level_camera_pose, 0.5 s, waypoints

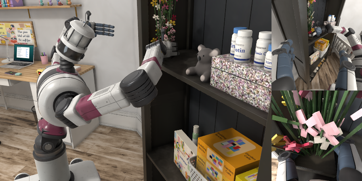R 150 280 1254, 31 20 93, 95 -5 -31, 47, tips 0 -38 144, 23 27 145, 0 27 145, -23 53 147. L -188 197 1357, 83 18 -53, -54 0 -84, 126, tips 0 76 145, 23 -74 147, 0 -74 147, -23 -74 147. Camera 1507, -2 37 93, 100 4 0
R537570563531520593595495469047t500500500i500500500m500500500r500500500 L453549589583518447446500416126t500500500i500500500m500500500r500500500

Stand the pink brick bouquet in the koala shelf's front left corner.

R537574563531520593595495469032t500517497i500501500m500501500r500469497
